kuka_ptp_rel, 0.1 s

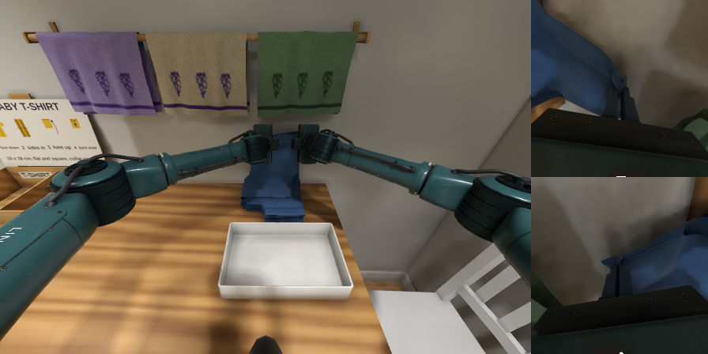R joints 82 26 -86 72 23 -39 -19, 748 -105 1012, 92 18 -34, -35 0 -94, 3. L joints 85 9 -92 61 21 -42 -11, 746 -12 1013, 92 -20 -33, 34 0 94, 7. Torso joints 362. Base. Head 0 35. Camera 117 0 1307, 82 0 -57, 0 -100 0

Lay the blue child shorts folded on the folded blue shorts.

R: PTP_REL {A1 -1.03, A2 -1.03, A3 0.26, A4 -2.51, A5 -1.89, A6 1.83, A7 0.65}
R: GRIP(4.4)
L: PTP_REL {A1 -1.12, A2 -1.28, A3 0.04, A4 -3.03, A5 -2.00, A6 1.96, A7 0.86}
L: GRIP(7.2)
